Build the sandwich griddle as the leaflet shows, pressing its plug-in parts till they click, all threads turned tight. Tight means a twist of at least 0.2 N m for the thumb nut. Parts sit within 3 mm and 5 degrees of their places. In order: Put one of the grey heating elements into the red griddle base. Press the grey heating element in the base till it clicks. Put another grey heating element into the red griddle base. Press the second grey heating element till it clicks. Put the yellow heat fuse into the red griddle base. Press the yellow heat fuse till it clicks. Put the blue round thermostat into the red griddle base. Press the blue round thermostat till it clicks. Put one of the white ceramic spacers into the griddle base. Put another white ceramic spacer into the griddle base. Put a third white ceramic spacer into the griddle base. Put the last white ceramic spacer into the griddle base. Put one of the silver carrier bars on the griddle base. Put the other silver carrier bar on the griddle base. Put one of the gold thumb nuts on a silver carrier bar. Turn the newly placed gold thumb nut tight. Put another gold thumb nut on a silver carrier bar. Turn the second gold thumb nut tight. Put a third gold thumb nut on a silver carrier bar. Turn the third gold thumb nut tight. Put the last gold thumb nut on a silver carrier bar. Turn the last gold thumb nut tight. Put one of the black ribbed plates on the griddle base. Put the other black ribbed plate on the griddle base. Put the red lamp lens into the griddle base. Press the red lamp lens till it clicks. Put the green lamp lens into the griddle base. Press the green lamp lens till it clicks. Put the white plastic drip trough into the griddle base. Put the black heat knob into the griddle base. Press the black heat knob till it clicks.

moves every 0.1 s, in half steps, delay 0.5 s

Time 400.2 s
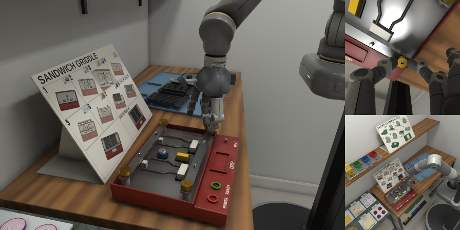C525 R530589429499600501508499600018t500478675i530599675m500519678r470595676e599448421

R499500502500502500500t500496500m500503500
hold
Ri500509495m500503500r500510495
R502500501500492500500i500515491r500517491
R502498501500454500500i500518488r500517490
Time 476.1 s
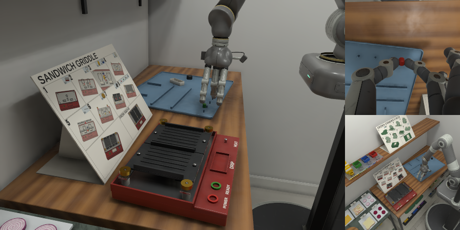C525 R543584492498600495474495403009t500481675i530595676m500514678r470598676e599433479

R488500404498478499500
R488500406498478499500
R488500406500478500500
R488500406500478500500
R486500405498478501500
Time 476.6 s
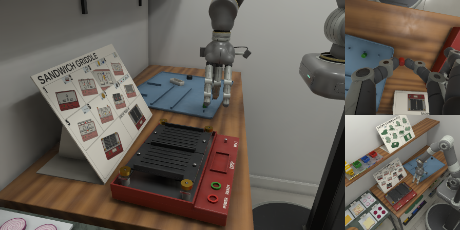C525 R540579467500600496493496400009t500481675i530595676m500514678r470598676e601432470

R488500406498478501500e483512462
R488500406500478500500e484514460
R488500404500478500500e481518464
R488500406498478499500
R488500406498478501500
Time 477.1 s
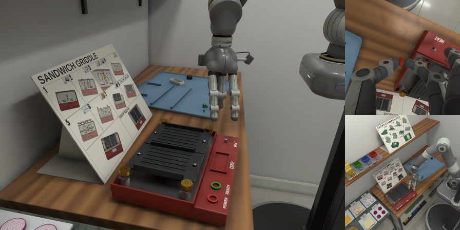C525 R536579438501600496516496401009t500481675i530595676m500514678r470598676e596435462

R486500405499478502500
R488498404500478500500
R488500406498478499500
R487500408498478501500
R488500406498478501500
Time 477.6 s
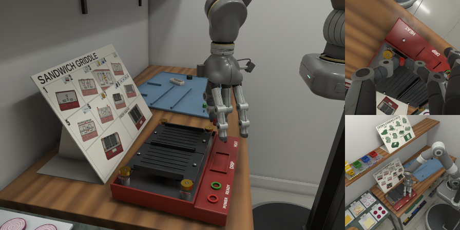C525 R533579415502600496535495406009t500481675i530595676m500514678r470598676e590440452

R488500406500478500500
R486506405500478500500
R487514410498480501500e481544447
R489532423498484501500
R493546440498490501500
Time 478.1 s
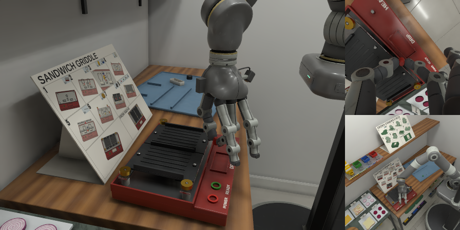C525 R529579386503600496556495417009t500481675i530595676m500514678r470598676e584448441

R495544464
R496530482
R500514494
R502504501500500500500
hold
